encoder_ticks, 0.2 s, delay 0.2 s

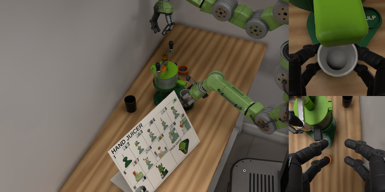R joints 20 42 50 20 147 148 128, 646 -288 320, 8 43 -90, 95 -30 -6, 28, tips 19 -22 147, 18 22 146, -18 22 146, -18 -22 146. L joints -40 -17 40 74 148 72 -91, 500 -93 60, 57 -24 -79, -40 -92 0, 43, tips 19 30 146, 18 -29 146, -18 -30 147, -18 31 147. Torso joints 832. Base. Camera 337 1259 1572, 18 -65 -74, -98 -19 -8
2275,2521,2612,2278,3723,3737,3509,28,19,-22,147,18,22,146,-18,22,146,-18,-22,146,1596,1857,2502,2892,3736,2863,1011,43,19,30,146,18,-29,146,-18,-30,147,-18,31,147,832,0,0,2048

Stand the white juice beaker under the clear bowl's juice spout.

2261,2275,2773,2364,3620,3673,3385,65,19,-43,147,18,43,146,-18,43,147,-18,-43,147,1596,1857,2502,2892,3736,2863,1011,45,19,31,146,18,-30,147,-18,-31,147,-18,32,147,832,0,0,2048
